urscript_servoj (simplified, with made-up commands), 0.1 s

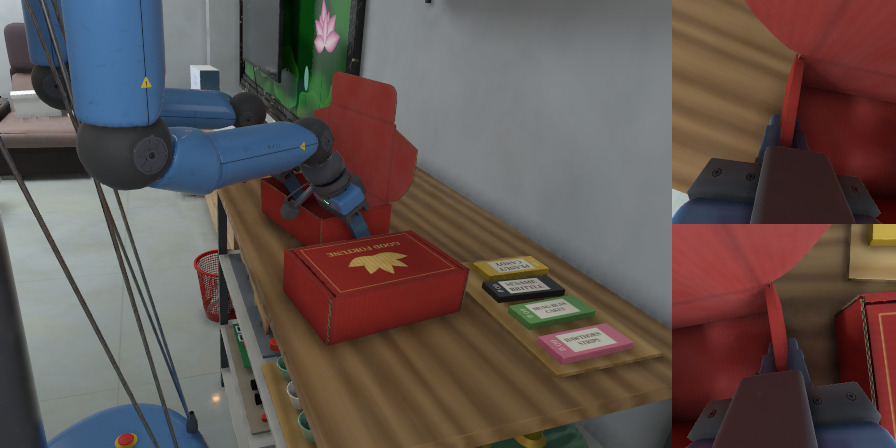R joints -19 -8 97 -11 -58 22, 484 -117 39, 53 1 -84, 1 -100 -1, 14. L joints -20 -9 97 -12 -59 24, 480 113 37, 53 0 -85, 0 -100 0, 14. Torso joints 751. Base. Camera -57 -802 431, 53 75 -39, 83 -55 7
right: servoj([-0.3281, -0.1477, 1.6989, -0.1927, -1.0168, 0.3800])
right: rq_move(217)
left: servoj([-0.3485, -0.1505, 1.6986, -0.2133, -1.0248, 0.4113])
left: rq_move(218)
set_torso([0.751])
set_base([0.000, 0.000, 0.0000])

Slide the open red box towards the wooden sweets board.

right: servoj([-0.3223, -0.1492, 1.6896, -0.1850, -1.0047, 0.3717])
right: rq_move(226)
left: servoj([-0.3506, -0.1446, 1.6829, -0.2166, -1.0164, 0.4159])
left: rq_move(227)
